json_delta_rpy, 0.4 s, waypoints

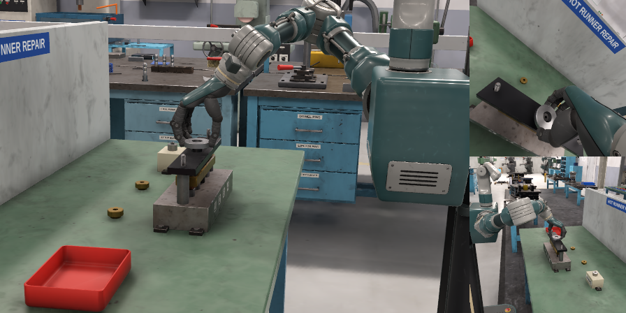R 459 -115 149, -1 1 -100, 100 0 -1, 46, tips 15 18 124, 21 79 126, 4 80 125, -12 72 122, -28 75 109. Base. Camera 172 1201 450, 15 -96 -24, -99 -16 2

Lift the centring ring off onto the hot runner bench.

{"arm": {"position": {"x": 11.4, "y": 51.8, "z": 46.6}, "rotation": {"roll": -0.1, "pitch": -0.1, "yaw": 0.1}, "grip": 0.33, "thumb": {"thumb_x": 1.7, "thumb_y": 27.3, "thumb_z": -7.1}, "index": {"index_x": -1.1, "index_y": -16.9, "index_z": -3.0}, "middle": {"middle_x": 0.6, "middle_y": -10.9, "middle_z": -2.3}, "ring": {"ring_x": 0.0, "ring_y": -1.0, "ring_z": 0.0}, "little": {"little_x": 0.1, "little_y": -0.2, "little_z": 0.0}}}
